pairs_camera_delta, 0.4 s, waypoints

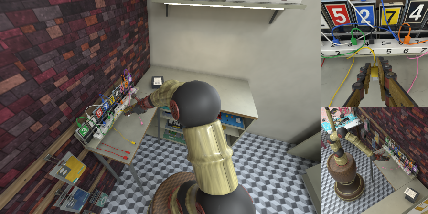R -230 37 859, -73 28 62, 30 -68 67, 15. Base. Camera 763, 0 -70 -71

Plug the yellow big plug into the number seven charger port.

position x=-15 y=-87 z=+54 rotation rx=+8.5 ry=-18.2 rz=+18.7 grip=-7 | base forward=+0 left=+0 turn_left=+0.0
